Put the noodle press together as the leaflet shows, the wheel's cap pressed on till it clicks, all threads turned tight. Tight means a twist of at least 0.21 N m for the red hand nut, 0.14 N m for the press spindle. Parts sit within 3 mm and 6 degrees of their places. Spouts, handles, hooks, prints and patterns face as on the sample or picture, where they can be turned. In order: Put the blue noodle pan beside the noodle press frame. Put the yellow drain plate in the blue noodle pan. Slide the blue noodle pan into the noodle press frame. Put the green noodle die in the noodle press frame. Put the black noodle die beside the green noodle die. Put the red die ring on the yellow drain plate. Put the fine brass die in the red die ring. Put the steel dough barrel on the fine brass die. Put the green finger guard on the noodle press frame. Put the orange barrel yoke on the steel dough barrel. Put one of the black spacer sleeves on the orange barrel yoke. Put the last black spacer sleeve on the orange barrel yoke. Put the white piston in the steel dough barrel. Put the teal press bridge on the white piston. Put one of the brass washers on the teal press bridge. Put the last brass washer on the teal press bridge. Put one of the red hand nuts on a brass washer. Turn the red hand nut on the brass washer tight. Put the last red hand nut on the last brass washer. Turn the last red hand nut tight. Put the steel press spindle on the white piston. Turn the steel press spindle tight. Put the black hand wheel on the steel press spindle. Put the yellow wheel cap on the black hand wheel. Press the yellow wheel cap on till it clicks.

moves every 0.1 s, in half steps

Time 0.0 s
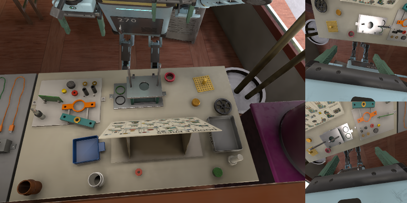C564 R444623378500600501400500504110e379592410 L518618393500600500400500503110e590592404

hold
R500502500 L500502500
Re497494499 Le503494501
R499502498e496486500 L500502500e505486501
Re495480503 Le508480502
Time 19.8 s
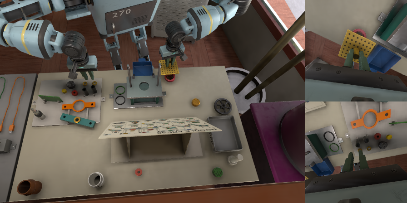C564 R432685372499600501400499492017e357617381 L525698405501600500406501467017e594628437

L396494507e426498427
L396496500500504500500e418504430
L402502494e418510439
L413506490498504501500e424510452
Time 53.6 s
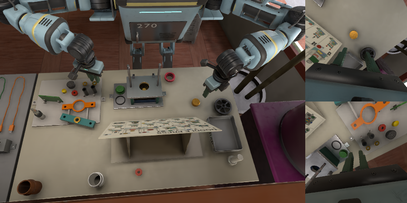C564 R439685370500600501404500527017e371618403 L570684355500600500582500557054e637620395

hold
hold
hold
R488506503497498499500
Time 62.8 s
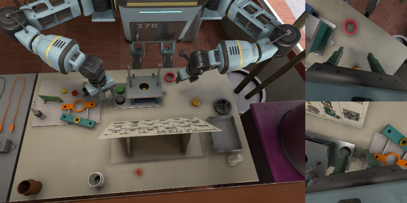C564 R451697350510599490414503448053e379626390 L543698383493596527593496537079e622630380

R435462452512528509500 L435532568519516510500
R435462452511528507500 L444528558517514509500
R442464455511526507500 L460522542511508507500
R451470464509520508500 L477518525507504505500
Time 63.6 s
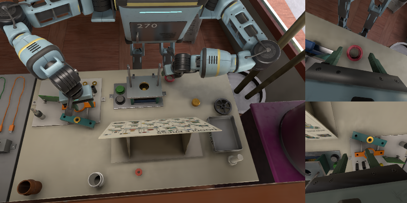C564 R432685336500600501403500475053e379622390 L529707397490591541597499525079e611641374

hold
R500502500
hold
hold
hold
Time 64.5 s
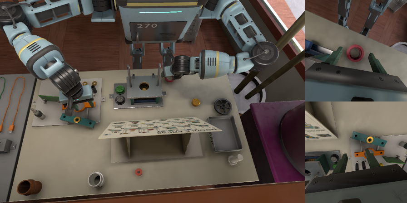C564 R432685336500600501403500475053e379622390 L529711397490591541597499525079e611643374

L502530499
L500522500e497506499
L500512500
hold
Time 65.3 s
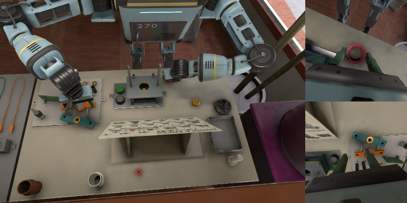C564 R432685336500600501403500475053e379622390 L529716397490591541597499525058e610645374

L500498500500500500460
L500498500500500500490
L500500500500500500490
L500500500500500500490
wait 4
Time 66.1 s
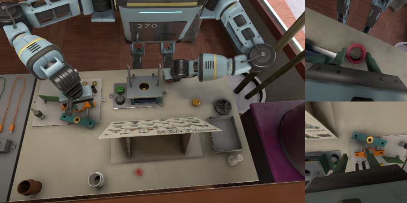C564 R432685336500600501403500475053e379622390 L529716397490591541597499525058e610645374

L500492500
L498482501
L493466504
L483448507
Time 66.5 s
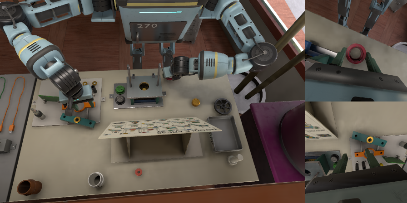C564 R433685336500600501403500475053e379622390 L528710397490591540597499525058e610643374

L470430513
L462418515e467456480
L458412515e460450479
L455412514e458450480
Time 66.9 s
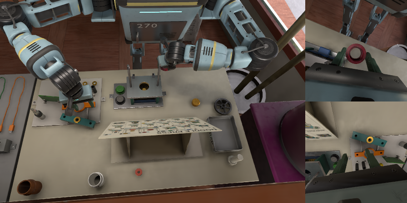C564 R432685336500600501403500475053e379622390 L520692401490591540597499525058e603634370

R500500500 L455412510e453452483
L454412504e457452486
L453412495e455452489
L453414486e457454493
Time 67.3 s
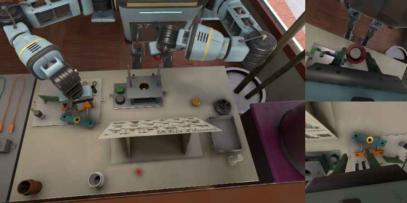C564 R432685336500600501403500475053e379622390 L509672401490591541597499525058e593623366

L453418474e460458495
L454424460e461464497
L455434443e460470498
L459448429e462478499
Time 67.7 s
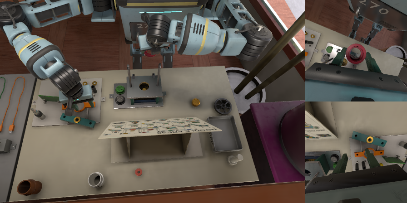C564 R432685336500600501403500475053e379622390 L500656391490591541597499525058e584615366

L465478416e466498497
L471508410e467510496
L479546424e474524494
L489574444
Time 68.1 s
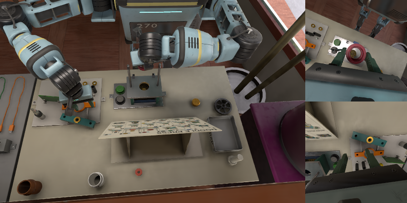C564 R432685336500600501403500475053e379622390 L494661374490590541597499525058e577616365

L496592465
L500598484
L502594496e503546498
L504582502e504536500
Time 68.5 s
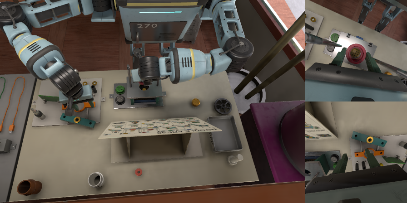C564 R432685336500600501403500475053e379622390 L494681370490591541597499525058e576628364

L503560505
L502538503
L501524502
L500516500
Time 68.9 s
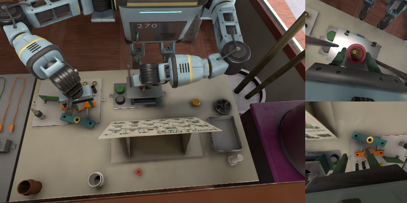C564 R432685336500600501403500475053e379622390 L494689371490591541597499525058e576633364

L500508500
hold
L500500500
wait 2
L500502500
L500506500
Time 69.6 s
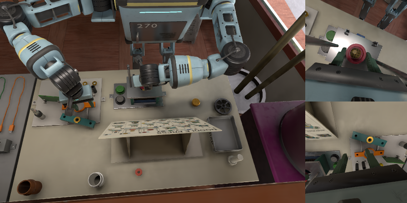C564 R432685336500600501403500475053e379622390 L494690371490591541597499525058e576634364

L500510500
L500510500
L500512500
L500512500
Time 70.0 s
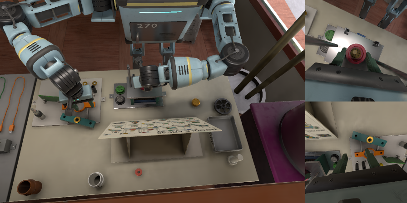C564 R432685336500600501403500475053e379622390 L494693371490591541597499525058e576635364

L500512500
L500510500
hold
L500502500
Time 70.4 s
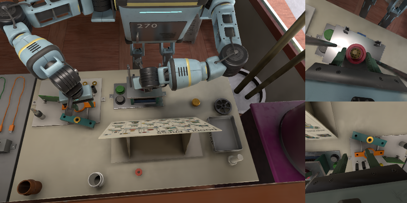C564 R432685336500600501403500475053e379622390 L494695371490591541597499525058e576637364

hold
hold
L500500500500500500515
hold
hold
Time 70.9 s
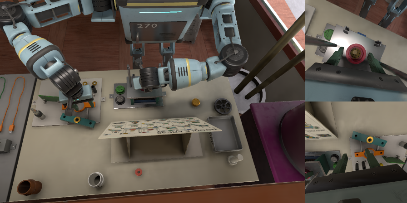C564 R432685336500600501403500475053e379622390 L494695371490591541597499525073e576637364

hold
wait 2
L500494500
L500486500
L500472500e502478499
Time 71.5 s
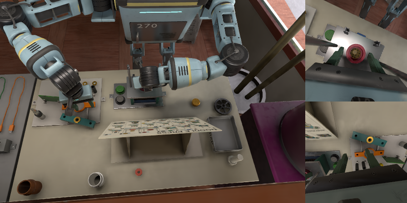C564 R432685336500600501403500475053e379622390 L494693371490591541597500525073e576636364

L502462496
L512462472
L528472449500500500497
L556490454
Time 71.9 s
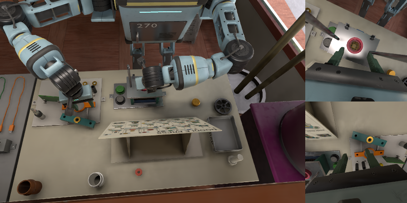C564 R432685336500600501403500475053e379622390 L499685364490591541597500525070e578632364

L584508474500500500496e574500508
L598518498e590500515
L600518514500500500496e596504523
L599518519e595506528
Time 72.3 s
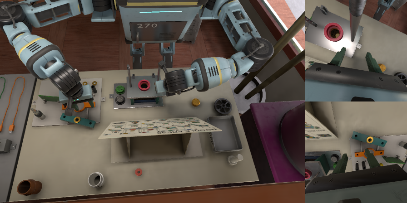C564 R433685336500600501403500475053e379622390 L520689364489591540597500525062e597632367

L599520519e591506533
L600522509e585506539
L599526500e577508541
L595534489e564510539
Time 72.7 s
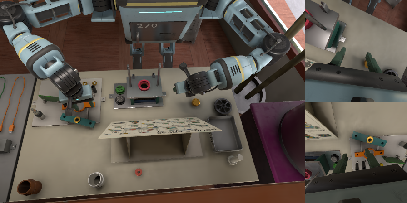C564 R433685336500600501403500475053e379622390 L542694365489591540597500526062e616634376

L591538482
L582540478
L570540478
L550532483
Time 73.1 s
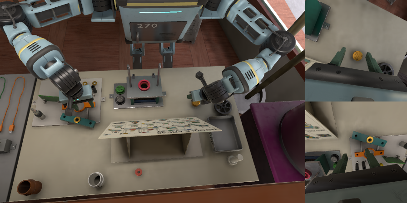C564 R433685336500600501403500475053e379622390 L559703360489591541597500525062e626637383

L529524490
L511516496
L505512497
L502508499
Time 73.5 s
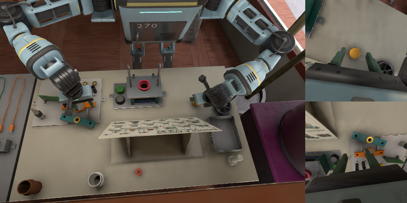C564 R432685336500600501403500475053e379622390 L562706359489591541597500525062e627639385

hold
hold
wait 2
L499508498
L499518498
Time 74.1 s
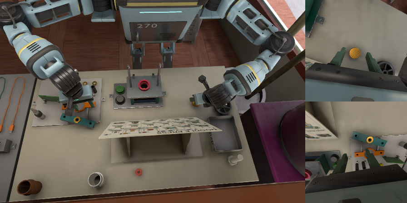C564 R432685336500600501403500475053e379622390 L562707359490591541597500525062e627640385

L500530500
L500536500e493510495
L499532498
L499520498
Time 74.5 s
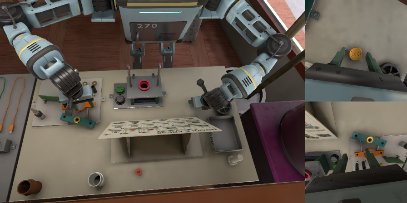C564 R432685336500600501403500475053e379622390 L562714359490591541597500525062e626642384

L500510500
hold
hold
L500500500500500500460
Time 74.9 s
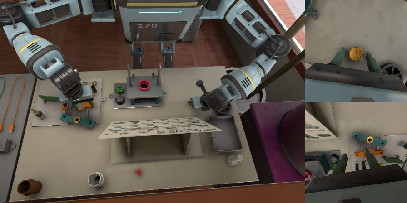C564 R432685336500600501403500475053e379622390 L562715359490591541597500525062e625643384

L500500500500500500460
L500500500500500500460
L500500500500500500460
L500500500500500500490
L500500500500500500490
L500500500500500500490
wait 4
L500492500
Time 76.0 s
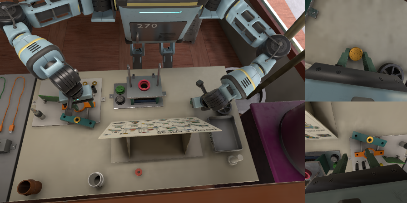C564 R432685336500600501403500475053e379622390 L562715359490591541597500525040e625643384

L498482501
L494464510
L489448520
L474432531
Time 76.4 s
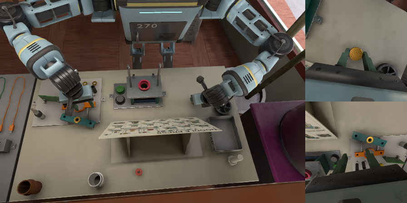C564 R432685336500600501403500475053e379622390 L561708361490591540597500525040e627640385

L457426537e496466493
L439430531e478466478
L425438518e459474466
L413454502e440484456
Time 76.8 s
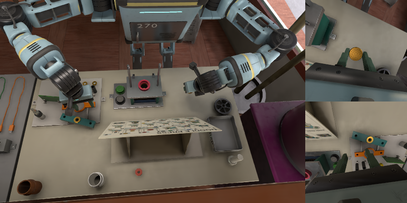C564 R432685336500600501403500475053e379622390 L548693368490591541597499525040e622633380

L406466485e426486453
L404478474e417494453
L406486469e413498458
L404488470e410498464
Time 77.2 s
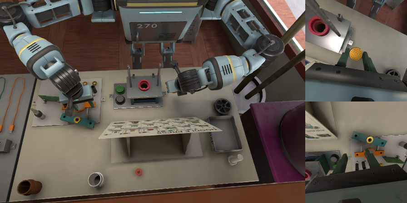C564 R432685336500600501403500475053e379622390 L527688363490591541597499525040e605632370

L402488478e410496471
L401488500e414496478
L406488522e422496485
L418488538e437496490
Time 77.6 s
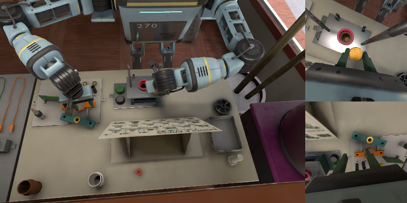C564 R432685336500600501403500475053e379622390 L505685363490591541597499525040e585631365

L434492545e450496494
L457500537e468500497
L476504523
L490508510
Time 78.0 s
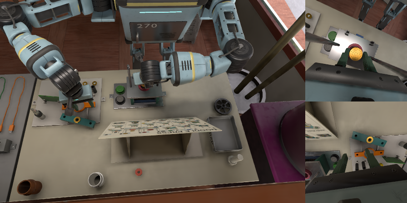C564 R432685336500600501403500475053e379622390 L495685370490591540597499525040e577630364

L496510505
L498506501
L500502500
hold
hold
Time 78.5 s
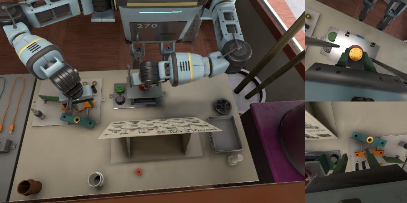C564 R432685336500600501403500475053e379622390 L494686371490591541597500525040e576631364

hold
L500502500
L501506502
L503510501
L502510499
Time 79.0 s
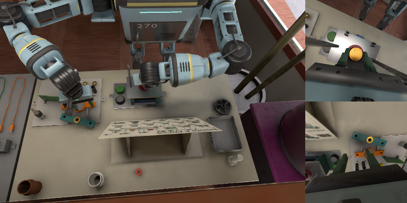C564 R432685336500600501403500475053e379622390 L494688371490591541597500525040e576632364

L500510500
L498510501
L500512500
L500510500
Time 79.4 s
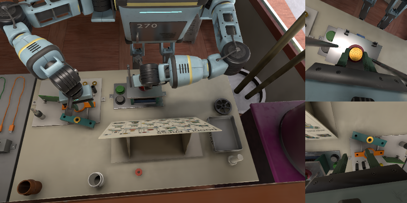C564 R432685336500600501403500475053e379622390 L494691371490591541597500525040e576634364

L500508500
L500504500
hold
hold
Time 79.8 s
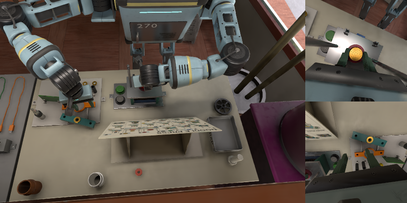C564 R432685336500600501403500475053e379622390 L494691371490591541597500525040e576635364

L500500500500500500514
hold
hold
hold
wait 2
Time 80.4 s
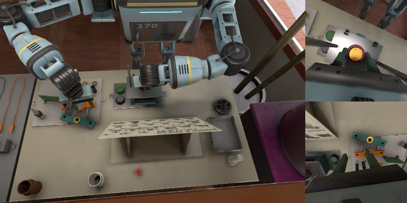C564 R432685336500600501403500475053e379622390 L494691371490591541597500525054e576635364

R502502487497500499500 L500496500
R504502470493500500500 L500488500
R506504443486500496500e516498479 L500476500
R508508419481500495500e520494475 L502466496500498500500
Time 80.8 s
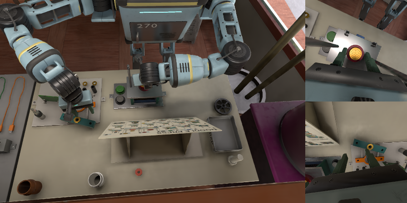C564 R434686327502600493403500475053e381622387 L494687371490591541597500525054e576633364

R508508403478500494500 L513466479497490495500
R508508394475500493504 L527472459494480490500e519464501
R509510391474500494500 L545482446490474487500e532462503
R510508390474500494510 L560492444489472485500
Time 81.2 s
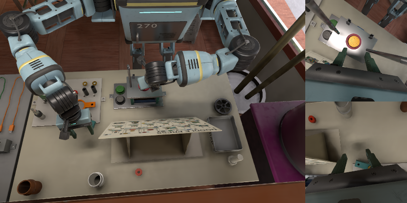C564 R436688303506597476403500475063e387623380 L502682362491594534591494540054e581626364

R515506390474500494500 L571498452489470485500
R517508391474500494506 L579502461488470486500
R525508395473500493500 L582504471489470488500e567478516
R533506398473500493500 L584504477489470488500e567478519
